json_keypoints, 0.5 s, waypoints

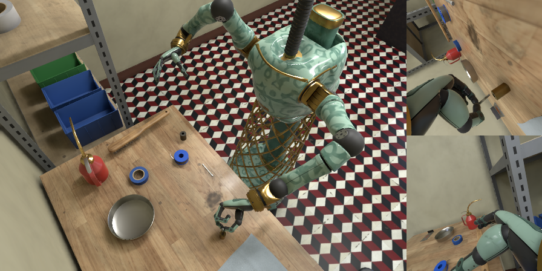R 398 -214 185, 36 85 -39, 93 -35 9, 81, tips 13 -10 103, 18 89 104, 3 90 105. L 565 281 64, 84 38 -39, -39 92 5, 0, tips 14 -31 91, 16 -43 91, 6 -36 57. Camera 748 444 865, -34 -46 -82, -80 60 0
{"right": {"points": [354.8, -316.0, 232.4, 350.6, -196.5, 181.0, 444.4, -231.9, 189.7], "thumb": [12.6, -10.3, 103.3], "index": [17.8, 89.0, 104.3], "middle": [3.4, 89.6, 105.3]}, "left": {"points": [464.6, 235.9, 110.5, 561.6, 290.6, 64.6, 569.4, 272.2, 63.6], "thumb": [14.3, -31.0, 90.8], "index": [16.0, -42.6, 91.4], "middle": [5.6, -36.4, 56.5]}}

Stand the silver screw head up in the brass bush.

{"right": {"points": [354.9, -316.2, 232.3, 350.7, -196.7, 180.9, 444.5, -232.0, 189.7]}, "left": {"points": [462.1, 233.2, 96.3, 562.9, 291.4, 65.4, 570.8, 273.2, 63.3], "thumb": [15.4, -34.0, 88.8], "index": [16.6, -40.0, 90.0], "middle": [5.6, -36.4, 57.5]}}
